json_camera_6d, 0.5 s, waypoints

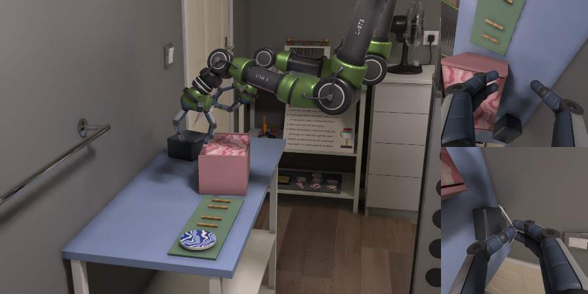R -16 -153 1931, -88 37 31, -41 -91 -7, 0, tips 0 -5 144, 12 5 145, -12 5 146. L -78 -28 1637, -7 94 33, -99 -4 -10, 53, tips 0 36 145, 12 -34 146, -12 -35 146. Base. Camera 702, -2 -94 -33
{"right": {"position": [-0.016, -0.153, 1.931], "rotation": [-0.254, 0.189, -0.948, -0.406, -0.911, -0.072], "gripper": 0.000, "thumb": [0.000, -0.005, 0.144], "index": [0.012, 0.005, 0.145], "middle": [-0.012, 0.005, 0.146]}, "left": {"position": [-0.078, -0.028, 1.637], "rotation": [0.085, 0.336, -0.938, -0.994, -0.037, -0.103], "gripper": 0.053, "thumb": [0.000, 0.036, 0.145], "index": [0.012, -0.034, 0.146], "middle": [-0.012, -0.035, 0.146]}, "base": [0.000, 0.000, 0.000]}

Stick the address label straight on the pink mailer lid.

{"right": {"position": [0.021, -0.151, 1.805], "rotation": [0.017, 0.187, -0.982, -0.461, -0.870, -0.173], "gripper": 0.001, "thumb": [0.000, 0.001, 0.141], "index": [0.012, 0.000, 0.143], "middle": [-0.012, -0.001, 0.144]}, "left": {"position": [-0.078, -0.028, 1.637], "rotation": [0.085, 0.335, -0.938, -0.994, -0.037, -0.103], "gripper": 0.052, "thumb": [0.000, 0.036, 0.145], "index": [0.012, -0.035, 0.146], "middle": [-0.012, -0.035, 0.146]}, "base": [0.000, 0.000, 0.000]}
